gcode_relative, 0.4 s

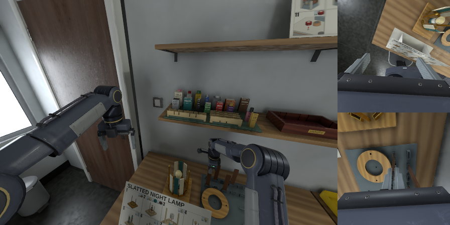R 570 -306 931, 0 0 -100, 93 -36 0, 4. L 457 185 1260, 0 0 -100, 0 -100 0, 110. Base. Camera 66 -5 1592, 91 -5 -41, -5 -100 0

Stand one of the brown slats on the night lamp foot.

T1 G91 G1 X-12.7 Y24.4 Z33.9 A0.1 B0.1 C-4.7 S0.0
T2 G91 G1 X-0.3 Y-0.1 Z0.1
